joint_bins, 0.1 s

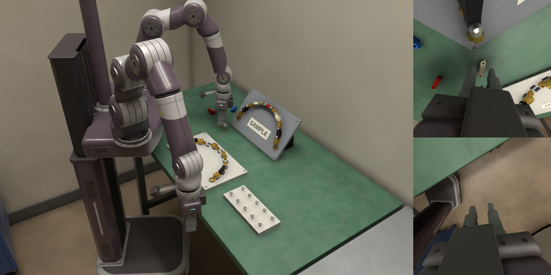R joints 57 21 25 107 0 27 -70, 249 -481 952, 0 0 -100, 22 -97 0, 26. L joints -6 23 38 101 0 18 -6, 391 153 891, -1 0 -100, -21 -98 0, 26. Torso joints 745. Base. Camera 267 -1169 1753, 4 81 -59, 100 -4 1

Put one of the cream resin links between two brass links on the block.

128 128 128 128 128 128 128 69 128 131 129 126 128 125 128 72 128 128 128 128
